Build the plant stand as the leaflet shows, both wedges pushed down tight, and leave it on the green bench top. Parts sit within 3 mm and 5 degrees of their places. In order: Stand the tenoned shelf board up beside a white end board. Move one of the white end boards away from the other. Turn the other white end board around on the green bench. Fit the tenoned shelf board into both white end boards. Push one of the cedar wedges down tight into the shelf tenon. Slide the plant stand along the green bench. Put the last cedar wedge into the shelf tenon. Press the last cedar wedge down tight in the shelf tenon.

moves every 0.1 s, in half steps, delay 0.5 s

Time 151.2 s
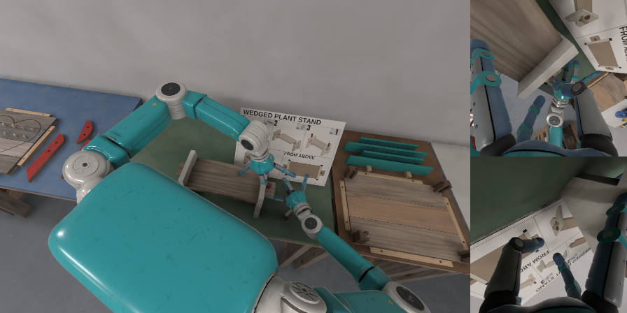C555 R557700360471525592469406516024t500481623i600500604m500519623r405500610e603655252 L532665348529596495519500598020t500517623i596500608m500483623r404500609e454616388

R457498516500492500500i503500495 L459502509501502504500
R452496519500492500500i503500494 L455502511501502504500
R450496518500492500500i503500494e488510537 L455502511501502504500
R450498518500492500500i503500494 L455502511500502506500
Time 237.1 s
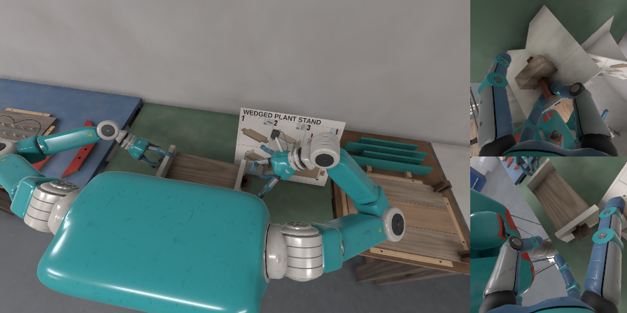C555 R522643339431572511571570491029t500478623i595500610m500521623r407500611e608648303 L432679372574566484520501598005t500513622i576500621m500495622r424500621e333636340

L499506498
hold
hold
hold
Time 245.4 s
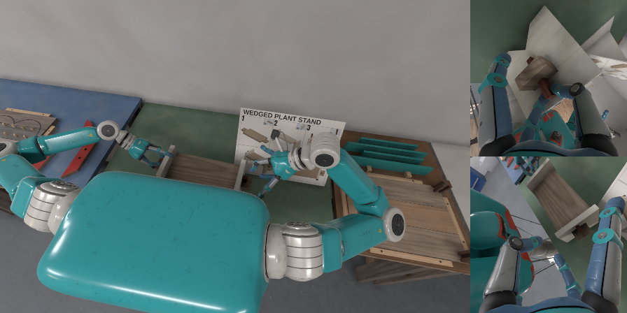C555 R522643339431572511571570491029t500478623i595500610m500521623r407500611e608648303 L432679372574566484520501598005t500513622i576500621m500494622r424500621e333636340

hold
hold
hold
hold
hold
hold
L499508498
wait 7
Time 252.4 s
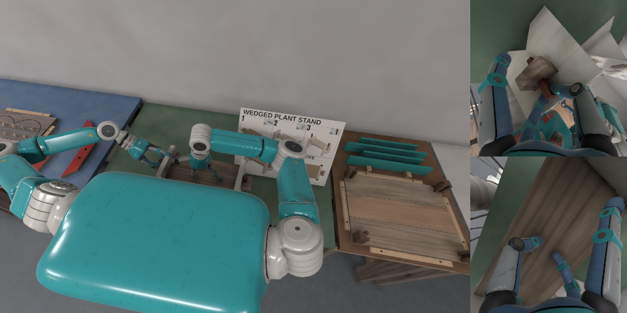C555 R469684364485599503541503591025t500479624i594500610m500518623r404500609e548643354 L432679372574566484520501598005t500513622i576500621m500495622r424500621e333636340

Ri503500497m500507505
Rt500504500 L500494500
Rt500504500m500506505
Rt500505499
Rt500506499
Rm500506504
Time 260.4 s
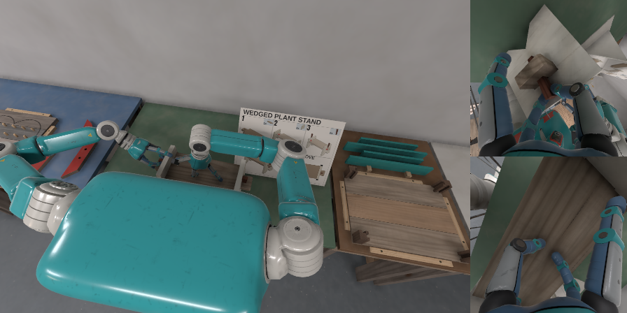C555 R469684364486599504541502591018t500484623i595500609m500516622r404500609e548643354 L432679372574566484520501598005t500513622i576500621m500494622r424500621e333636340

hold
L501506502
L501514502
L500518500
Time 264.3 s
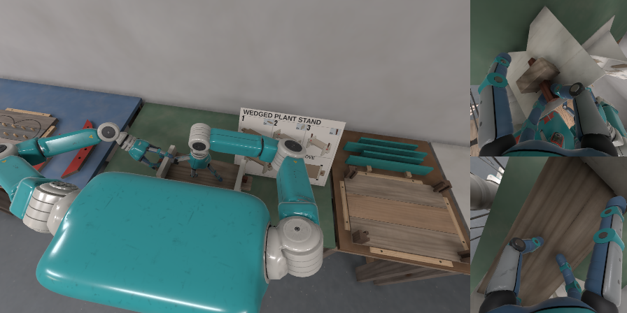C555 R469683364486599503541503591032t500481624i595500610m500527627r404500609e547643354 L432681372574565484520501598005t500513622i576500621m500495622r424500621e333637339

R502504499m500498499 L500508500
Rm500497499 L500504500
Rm500496499 L500502500
Rm500494499 L500500500t500482489m500525481
Rm500493499 Lt500493497m500509495
Rm500494499 L500500500t500501500m500499500
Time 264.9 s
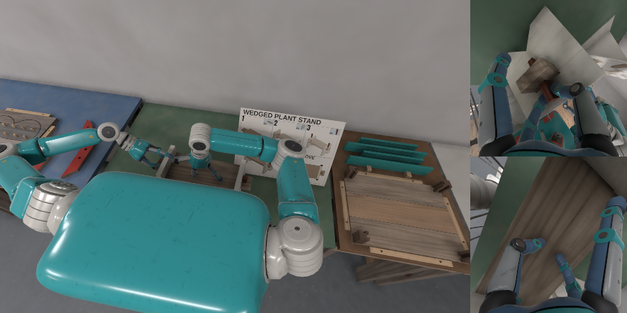C555 R469683364486599503541503591028t500483623i595500610m500525625r404500609e547643354 L432681372574565484520501598005t500513622i576500621m500495622r424500621e333637339

Rm500495499 Lt500502500m500498500
Rm500496499 Lt500503500m500497500
Lt500504500m500496500
Lt500505500i509500495m500490500r491500495
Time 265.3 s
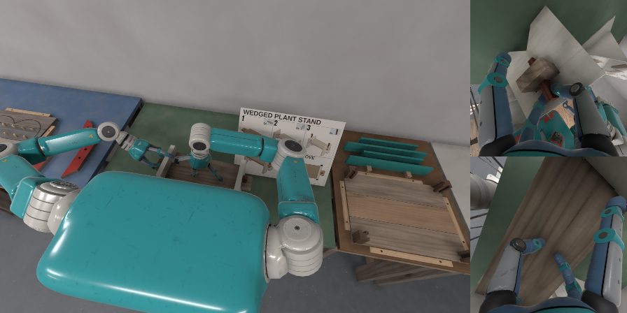C555 R469684364487599503541503591023t500483623i595500610m500520624r404500609e547643354 L432680372574565484520501598006t500513622i576500621m500494622r424500621e333636340

L500498500i514500492m500489500r486500492
Lm500492501
Rm500501500 Li512500492m500497501r488500492
Rm500502500 Lt500498500i509500494r491500494
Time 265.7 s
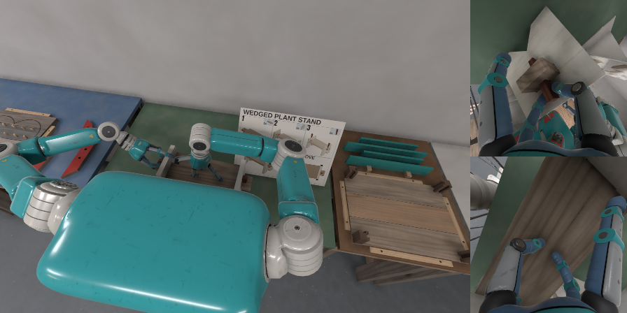C555 R469684364486599503541503591018t500483623i595500610m500515623r404500609e548643354 L432681372574566484520502598012t500517623i576500621m500491622r424500621e333636340

Lt500497501i507500495r493500495
Lm500499501
hold
L501496497
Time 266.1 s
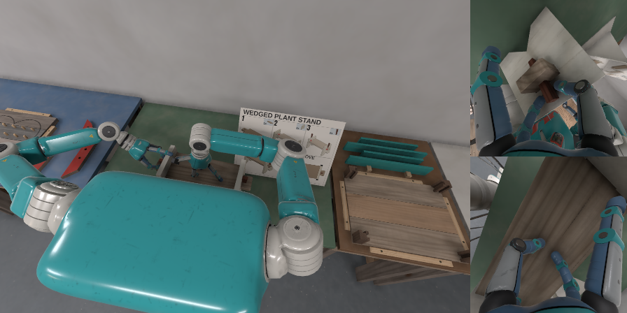C555 R469684364486599502541503591018t500483623i595500610m500515623r404500609e548643354 L432681372574566484520502598024t500521623i588500615m500483622r412500615e333637340

L501486497
L502476499
L502470499
L502472499
L501482497
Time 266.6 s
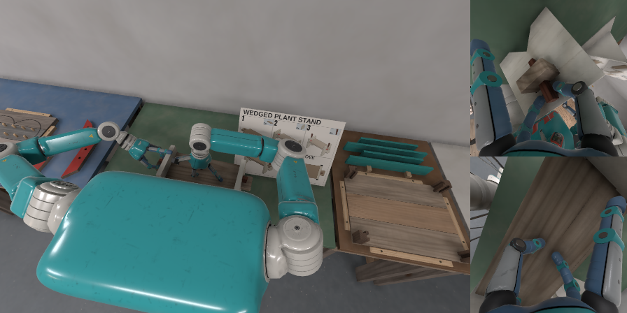C555 R469684364486599502541503591019t500483623i595500610m500516623r404500609e548643354 L432681372574566484520502598022t500518624i596500609m500483623r404500609e333636340

L501492497m500498501
hold
Lt500495500m500503501
Lt500494499m500505500
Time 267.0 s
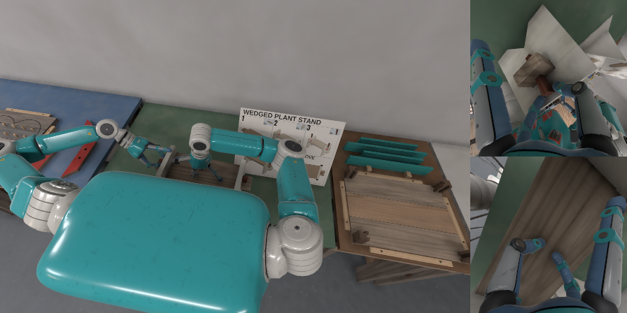C555 R469684364486599502541503591019t500483623i595500610m500516623r404500609e548643354 L432676372574566484520501598021t500518624i596500609m500483623r404500609e333634340

Lt500494500m500505500
Lt500494500m500506500
L502498499t500495500m500506500
Lt500494500m500506500
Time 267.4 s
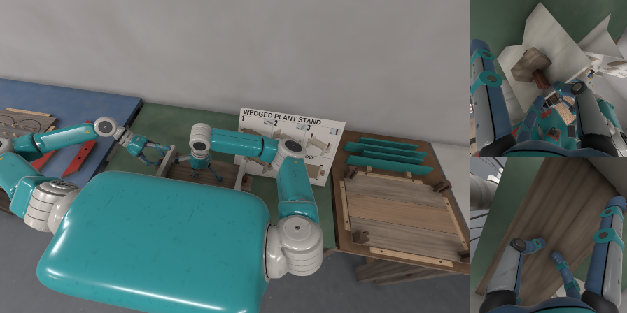C555 R469684364486599502541503591019t500483623i595500610m500516623r404500609e548643354 L432675372574566484520501598021t500518624i596500609m500483623r404500609e333633340

Lt500494499m500507499
Lt500495500m500507499
Lt500497498m500505497
L502502499t500490494i498500501m500516490r502500501
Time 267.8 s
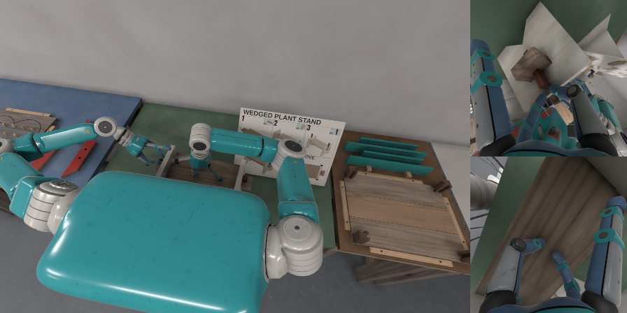C555 R469684364486599502541503591019t500483623i595500610m500516623r404500609e548643354 L432675372574566484520502598007t500509623i596500609m500488624r404500609e333633340

L502506499t500494497i493500505m500509495r507500505
L499506498t500496499i495500504m500506498r505500504
L499506498t500493497i495500504m500510495r505500504
L501510497t500485490i496500503m500522485r504500503
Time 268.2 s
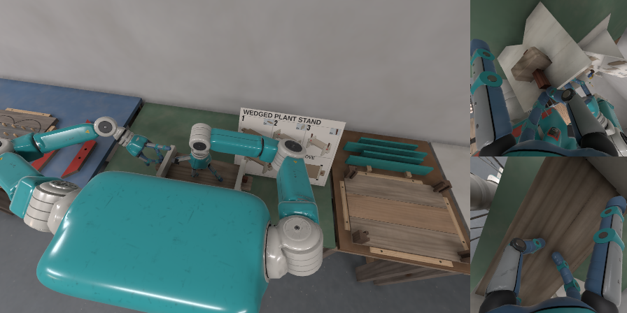C555 R469684364486599502541503591020t500483623i595500610m500516623r404500609e548643354 L432675372574566484520502598000t500504624i596500609m500493624r404500609e333633340

L501512497t500478482i494500504m500532472r506500504
L501514497t500477480i494500504m500534469r506500504
L500516496t500480484i494500504m500532473r506500504
L500518496t500480484i494500503m500533472r506500503
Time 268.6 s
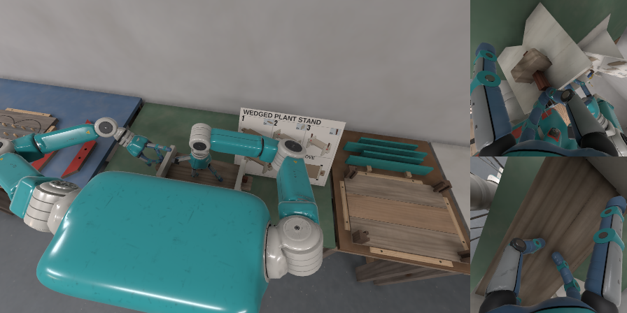C555 R469684364486599502541503591019t500483623i595500610m500516623r404500609e548643354 L432675372574565484520501598000t500503623i591500613m500494623r409500613e333634340

L500520496i494500503m500533471r506500503
Lt500479483i495500503m500534469r505500503
Li496500502r504500502
Li496500502r504500502
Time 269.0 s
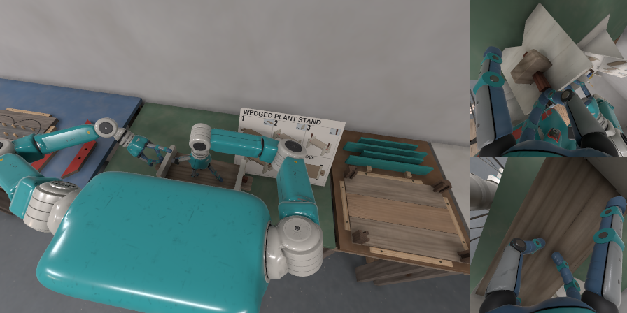C555 R469684364486599503541503591019t500483623i595500610m500516623r404500609e548643354 L432676372574565484520501598000t500501621i585500617m500494623r415500617e333634340

hold
hold
hold
hold
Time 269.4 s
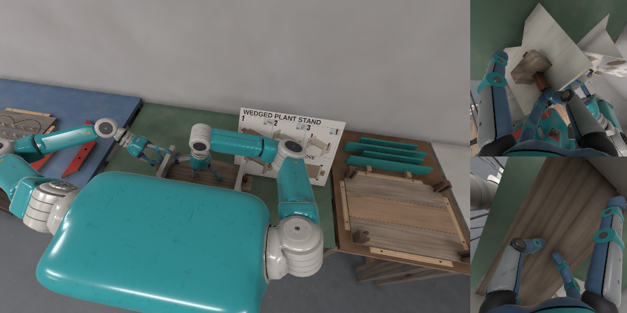C555 R469684364486599503541503591019t500483623i595500610m500516623r404500609e548643354 L432676372575565484520500598000t500501621i578500621m500494623r422500621e333634340

L500522496
L500526496
hold
L500528496
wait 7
L500520496
L500512496
L500502496
L500494496t500480484m500533470
L501492497t500488490i505500497m500525480r495500497
Lt500504498i512500494m500505494r488500494
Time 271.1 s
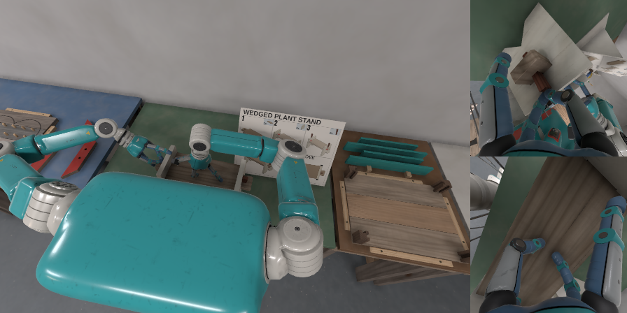C555 R469684364486599503541503591019t500483623i595500610m500516623r404500609e548643354 L432676372575564485520500598000t500501621i576500622m500494623r424500622e333635340

Lt500513501i516500491m500490500r484500491
L499498498t500514501i514500491m500487501r486500491
Lt500511502i510500492
Lr496500496
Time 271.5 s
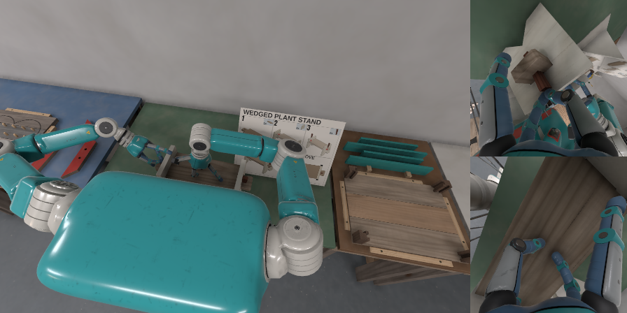C555 R469684364486599502541503591019t500483623i595500610m500516623r404500609e548643354 L432676372574565484520501598000t500501621i576500622m500494623r424500622e333634340

Lr496500497
R499500498 L499500498r497500497
R499506498 L499508498m500498501
R499512498 L499516498
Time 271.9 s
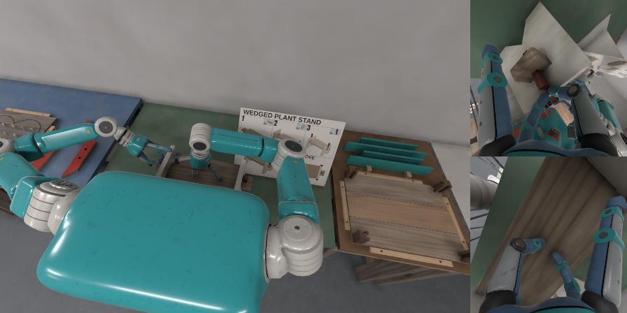C555 R469684364486599502541503591019t500483623i595500610m500516623r404500609e548643354 L432675372574566484520502598009t500512622i590500614m500489622r410500614e333634340

R499520498 L499520498r498500498
R499526498 L499520498
Rm500502502
Rm500502503r501500501 L501504502r498500498
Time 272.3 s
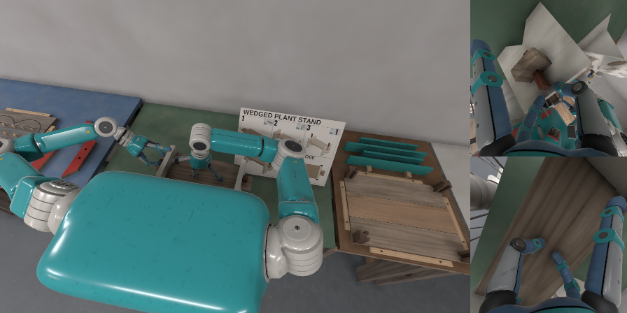C555 R469684364486599502541503591019t500483623i595500610m500516623r404500609e548643354 L432675372574566484520502598020t500517623i596500609m500483623r407500611e333634340

Rt500499502 L501500502
Lt500496500m500505500r496500496
R501526497m500503504
Rr499500499 Lt500495500m500505500
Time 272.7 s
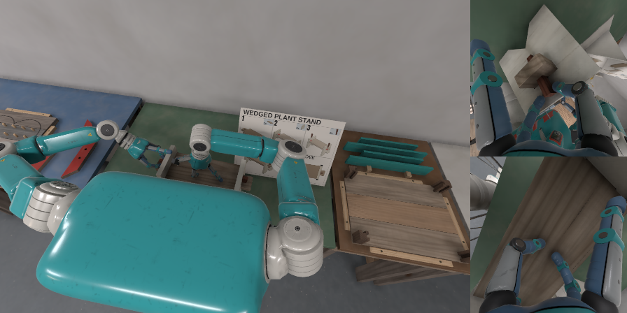C555 R469685364486599503541503591018t500484622i595500610m500516621r404500609e548644354 L432679372574566484520501598021t500517623i596500609m500483623r407500612e333636340

Lt500501500m500505500
Rt500498502 Lm500505500
Rm500504504 Lm500505500
Lm500506500
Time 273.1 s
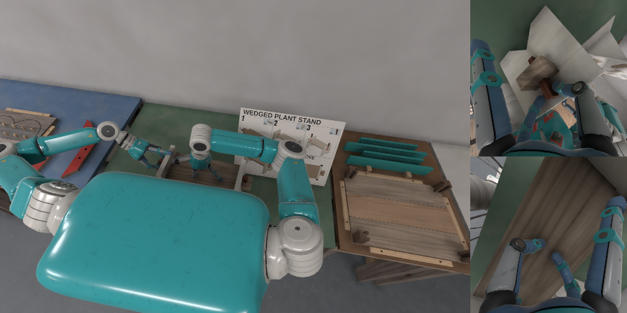C555 R469684364486599503541503591018t500484622i595500610m500516622r405500609e548644354 L432680372574566484520501598019t500516623i596500609m500484623r408500612e333636340

Rm500505504 Lm500506500
Lm500506500
Lt500493497m500509495r496500497
Rm500506505 Lt500483491i498500502m500521484r499500499
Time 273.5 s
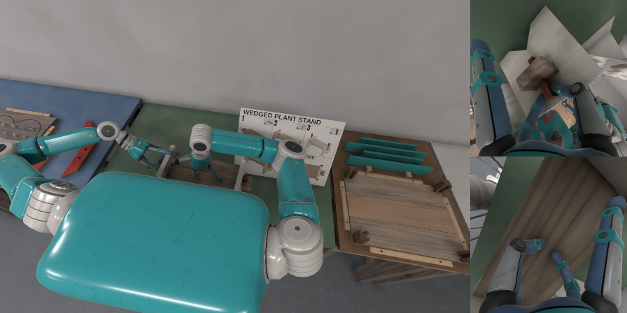C555 R469684364486599503541503591018t500484623i595500610m500516622r405500609e548644354 L432680372574566484520501598014t500516624i596500609m500489623r408500612e333636340

Rt500497502 Lt500476485i495500504m500530472r502500501
Lt500481489i493500505m500525480r506500504
Rm500507504 Lt500488494i494500505m500516489r505500504
Rm500508504 Lt500489495i495500504m500515490r506500504
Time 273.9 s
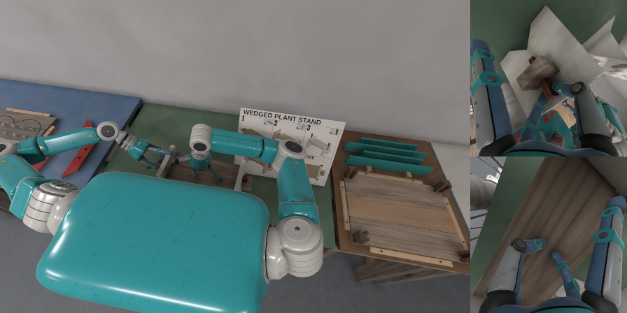C555 R469684364486599503541503591018t500484623i595500610m500515622r405500610e548643354 L432680372574566484520502598010t500517624i596500609m500493624r408500612e333636340

Rm500509504 Li494500504r506500504
Lr506500504
Rt500497501 Li496500503r506500503
Rm500509505 Li495500503r506500503
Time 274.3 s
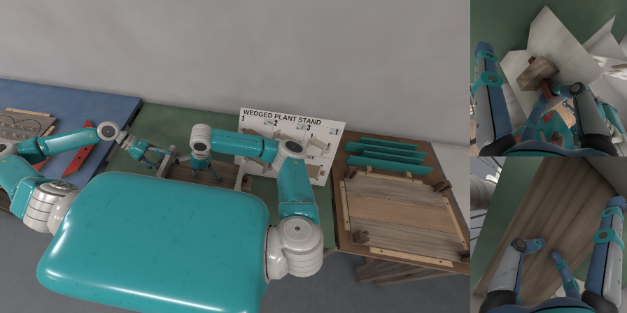C555 R469684364486599504541503591018t500483624i595500610m500515623r405500610e548643354 L432680372574566484520501598005t500514622i592500612m500495622r409500613e333636340

Rm500510505 Lr506500503
Li499500501r505500503
Li499500500
Rm500511505 L501496502
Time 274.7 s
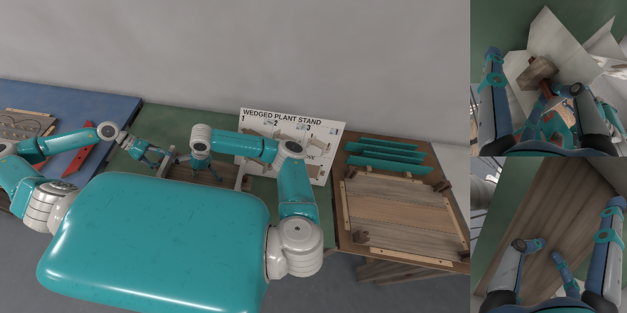C555 R469684364486599503541503591018t500484623i595500610m500515623r405500610e548643354 L432680372574566484520501598006t500514623i585500617m500494623r416500617e333636340

Rm500512505 L501494502t500489494i500500499
Li498500501
L501494502t500487492i496500502m500520486
Rm500513506 Lt500484490m500523483
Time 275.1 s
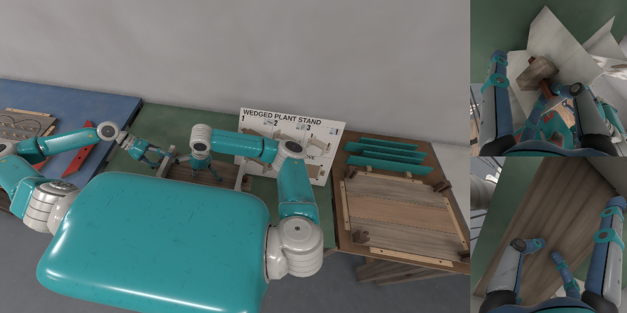C555 R469684364486599504541503591018t500483623i595500610m500515622r405500610e548643354 L432680372574566484520501598006t500514623i582500619m500494623r423500621e333636340

Lt500482489m500526480
Lt500480488i498500501m500528477
Rm500514506 Lt500478485m500530473
Lt500477484m500531471
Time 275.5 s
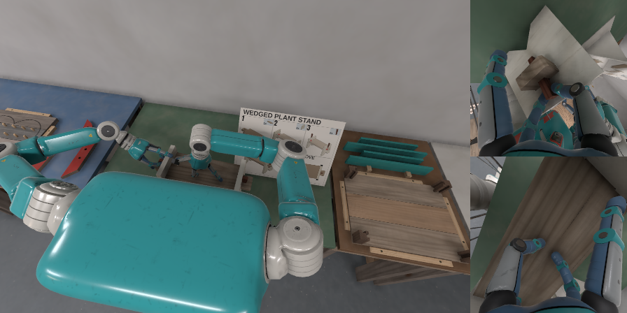C555 R469684364486599504541503591018t500484623i595500610m500515622r405500610e548643354 L432680372574566484520502598006t500514623i580500620m500494623r424500622e333636340

Rt500496502 Lt500480487i499500500m500529476
Rm500515506 Lt500486492i498500500m500521485
Lt500490495m500515490r501500500
hold
Rm500516506 Li501500500
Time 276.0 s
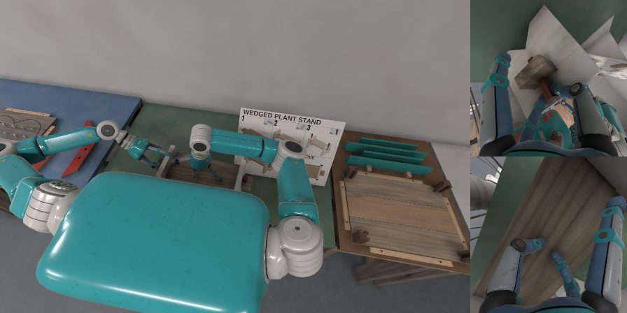C555 R469684364486599504541503591018t500484623i595500610m500515622r405500610e548643354 L432679372574566484520501598005t500513622i576500622m500495622r424500622e333636340

R499510498m500516507 L500492500
R499482498 L500478500
R505448496t500491501m500522505 L500468500
R512422493t500496499m500510500 L500464500r499500500
R530420483t500499499m500495496e523456508 L499468498
